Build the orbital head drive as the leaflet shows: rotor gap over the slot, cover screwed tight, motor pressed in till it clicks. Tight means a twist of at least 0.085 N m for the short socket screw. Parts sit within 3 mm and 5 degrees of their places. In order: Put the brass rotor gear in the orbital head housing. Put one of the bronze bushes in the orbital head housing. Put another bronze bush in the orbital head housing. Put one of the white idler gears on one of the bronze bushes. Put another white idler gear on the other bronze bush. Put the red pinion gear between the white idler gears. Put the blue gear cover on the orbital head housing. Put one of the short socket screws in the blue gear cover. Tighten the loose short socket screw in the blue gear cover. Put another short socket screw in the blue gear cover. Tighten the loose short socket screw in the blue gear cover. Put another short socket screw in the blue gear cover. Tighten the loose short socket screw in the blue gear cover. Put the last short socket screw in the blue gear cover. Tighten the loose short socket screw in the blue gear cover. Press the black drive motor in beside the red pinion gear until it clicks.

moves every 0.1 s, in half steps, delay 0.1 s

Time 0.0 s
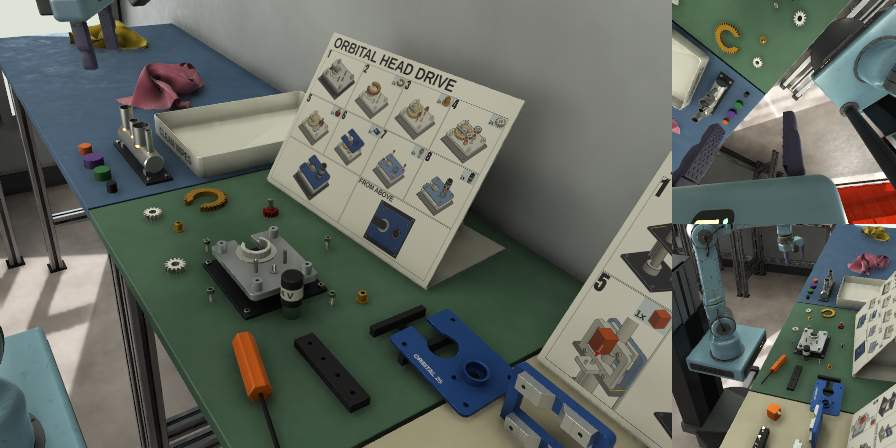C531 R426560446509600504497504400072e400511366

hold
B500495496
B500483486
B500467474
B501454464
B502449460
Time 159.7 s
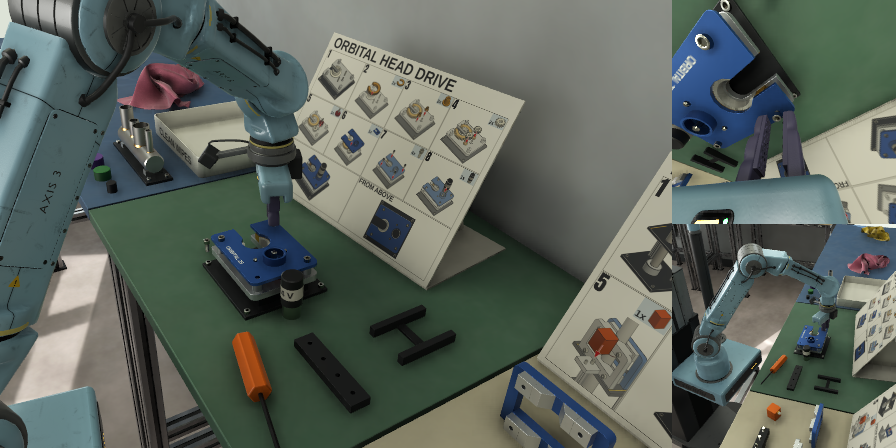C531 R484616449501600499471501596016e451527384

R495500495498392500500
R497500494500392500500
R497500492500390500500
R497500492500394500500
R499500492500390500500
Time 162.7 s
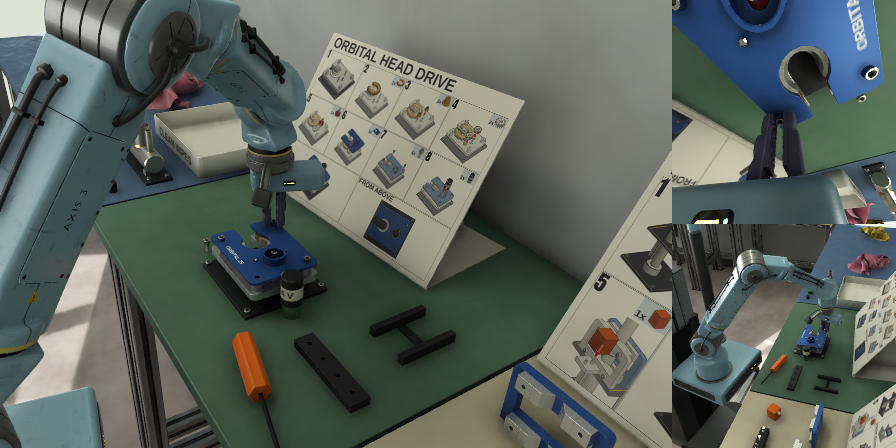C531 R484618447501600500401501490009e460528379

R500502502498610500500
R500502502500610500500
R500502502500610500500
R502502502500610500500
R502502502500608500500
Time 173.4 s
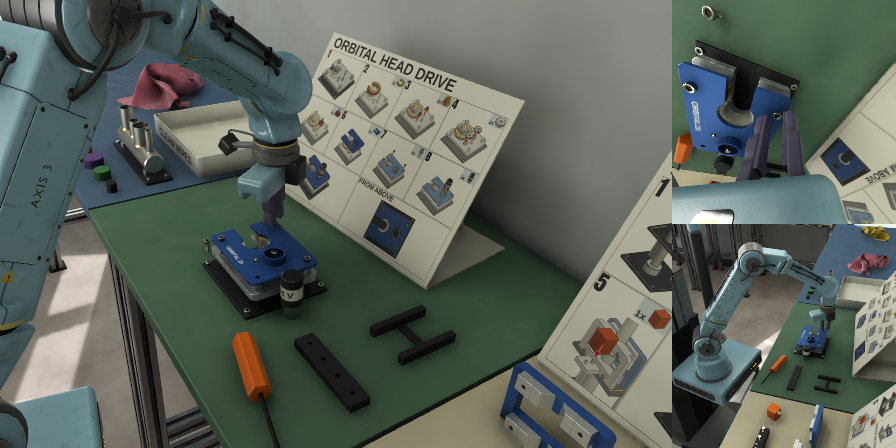C531 R485616449501600499527501596016e448528387

R494500499500386500500
R493500497498388500500
R493500497498388500500
R495500495498386500500
R497500492500388500500
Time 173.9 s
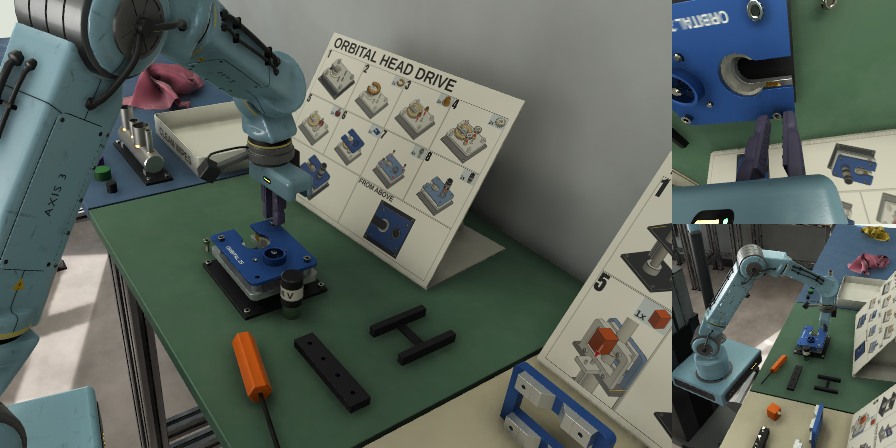C531 R483616448501600499429501570016e454527383

R497502492500390500500
R499500492500392500500
R499500494498392500500
R501500494498392500500
R503500493500394500500
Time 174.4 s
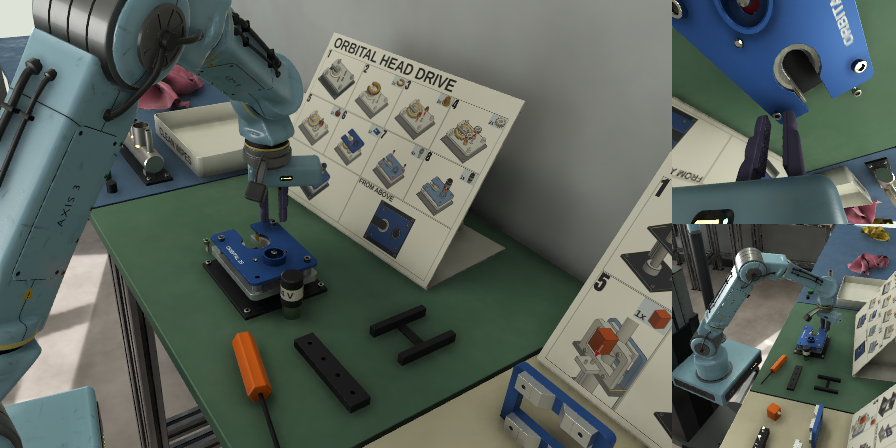C531 R483616447501600500403501474016e459527378

R505500493500392500500
R505500495498392500500
R506502497498392502500
R508504497500392502500
R508506499500402500500
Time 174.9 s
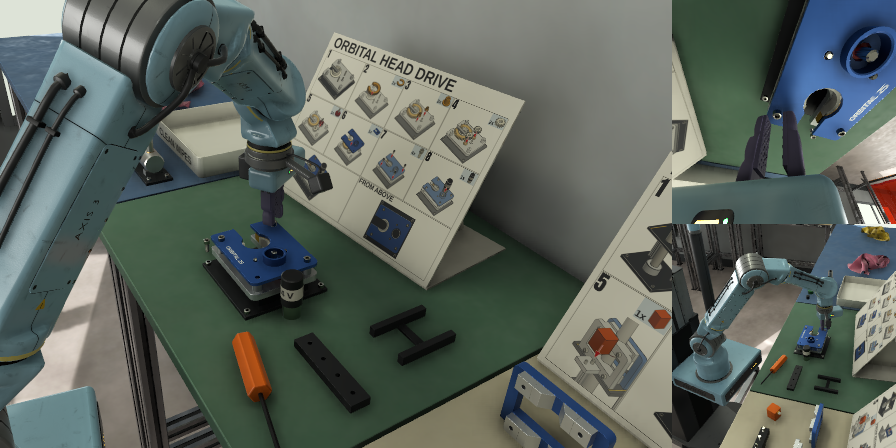C531 R484616445501600499471500404016e466529374

R506510499500414500500e533518491
R504510501500438500500
R501506504500472500500
R497500507500494500485
hold
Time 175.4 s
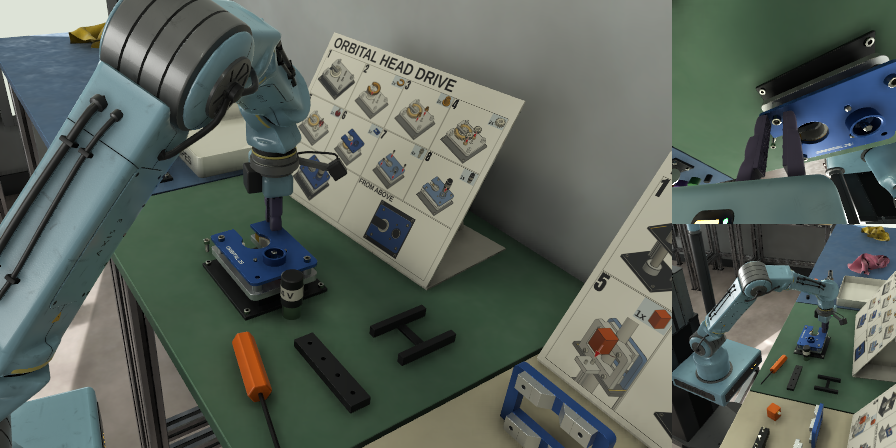C531 R485618445501600500535500406016e473533372

R500500500
hold
hold
hold
R500500498500516500500
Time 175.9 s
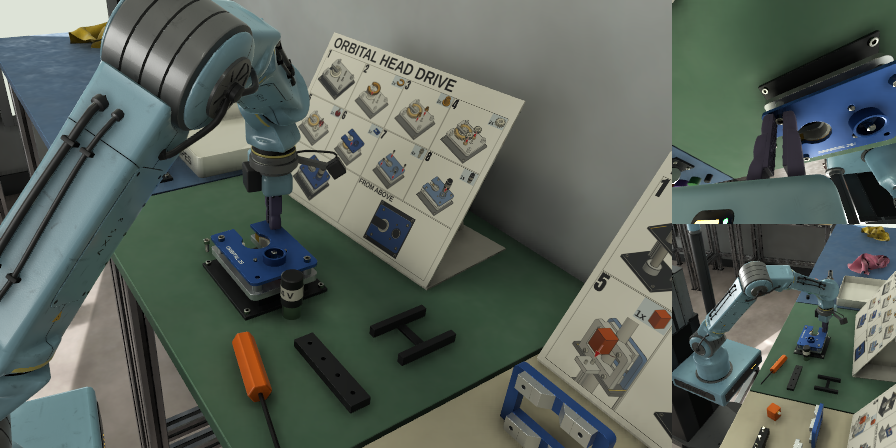C531 R485618446501600500535500406008e473533373

R498500498500546500500
R498500498500574500500
R496500499500594500500
R496500499500606500500
R496500501500608500500
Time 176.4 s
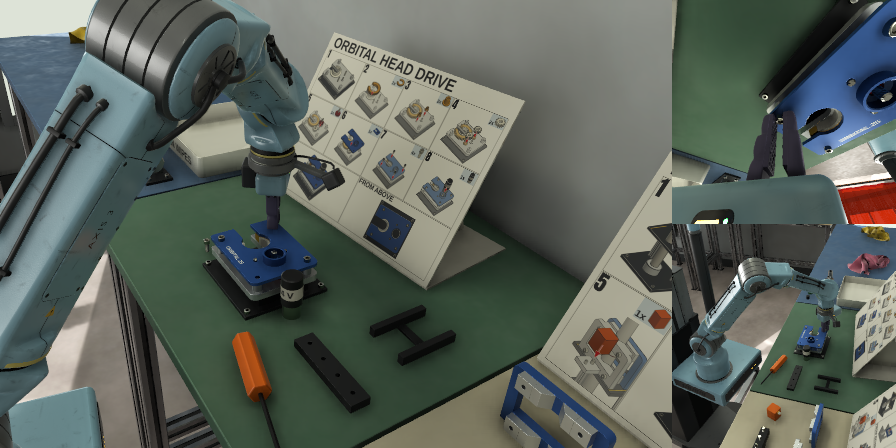C531 R485618446501600500486500401008e469531374

R496500501500608500500
R496500503500608500500
R496500503500608500500
R496500503500610500500
R498500502500610500500
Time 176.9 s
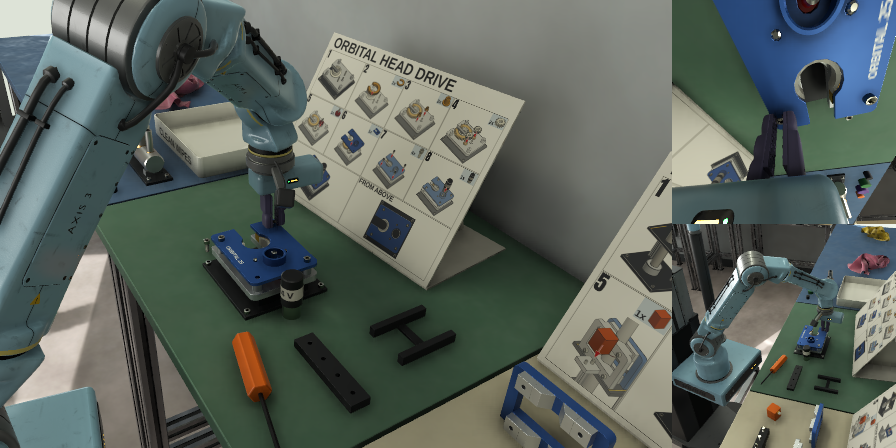C531 R484618447501600500409501459008e461529378

R499500504500608500500
R499500504500608500500
R501500504500610500500
R501500504500610500500
R502500502500612500500
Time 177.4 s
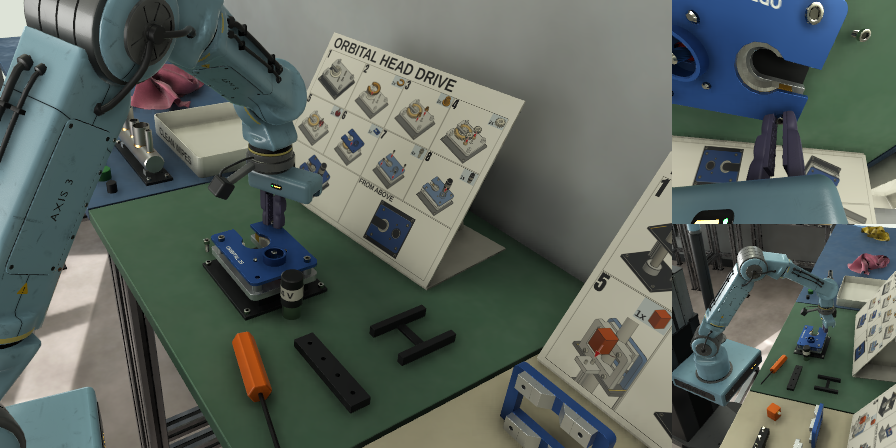C531 R484618448501600500418501557008e455528382

R502500502500614500500
R502500502500612500500
R502500502500612500500
R502500500502614500500
R504500499502614500500
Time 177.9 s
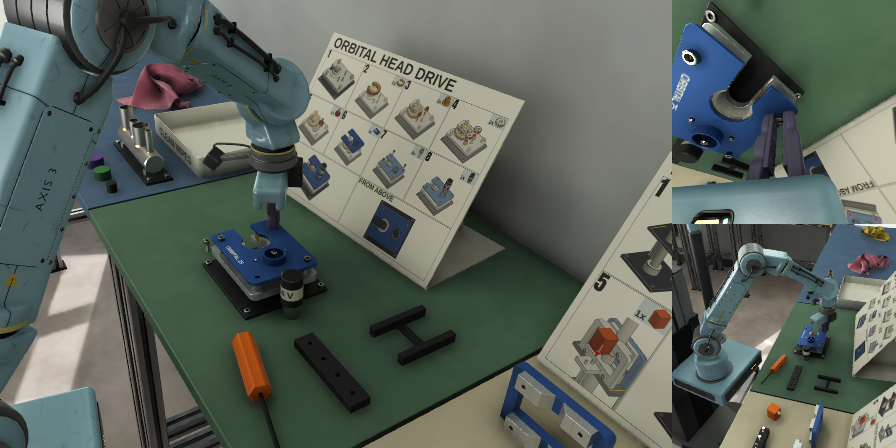C531 R485618448501600499510501600008e449528387

R502500498502612500500
R502500498502612500500
R502500498502614500500
R501500496502612502500
R499500496502594500500
